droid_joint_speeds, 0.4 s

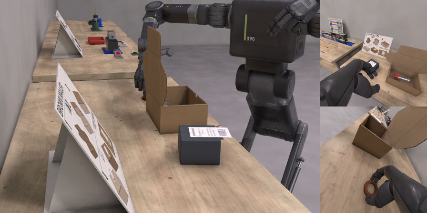R joints 95 88 -117 117 80 -32 -2, 380 -355 15, 0 0 -100, 85 53 0, 45, tips 15 15 125, 24 74 126, 7 75 125, -10 40 59, -21 40 54. L joints 70 56 -30 114 85 -82 63, 456 189 342, 0 -62 -78, -100 0 0, 22, tips 15 -28 124, 24 -65 125, 6 -65 125, -10 -40 66, -22 -39 60. Torso joints 302. Base. Camera 1706 615 495, -79 -54 -31, -57 82 1

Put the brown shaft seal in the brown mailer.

[0.13, 0.06, 0.19, 0.23, 0.06, -0.32, 0.07, 0.68, 0.000, 0.000, 0.000, 0.000, 0.000, 0.000, 0.000, 0.000, 0.000, 0.000, 0.002, -0.001, 0.000, 0.000, -0.003, 0.00, 0.00, 0.00, 0.00, 0.00, 0.00, 0.00, 0.77, 0.000, 0.000, 0.000, 0.000, 0.000, 0.000, 0.000, 0.000, 0.000, 0.000, 0.000, 0.000, 0.000, 0.000, 0.000, 0.000, 0.000, 0.000, 0.000]
